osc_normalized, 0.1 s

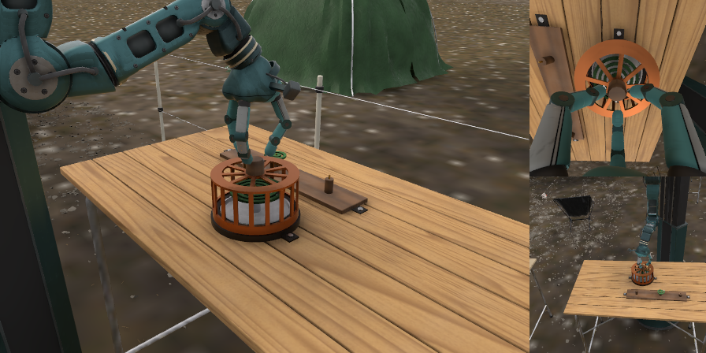R 306 187 137, 0 0 -100, -92 -40 0, 43, tips 0 -29 153, 26 15 152, -26 15 153. Base. Camera 453 -519 411, -16 90 -41, 98 17 0

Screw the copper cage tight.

[0.004, -0.001, -0.037, -0.001, 0.005, 0.003, 0.43, 0.000, 0.000, 0.000, 0.000, 0.000, 0.000, 0.000, 0.000, 0.000, 0.000, 0.000, 0.000]
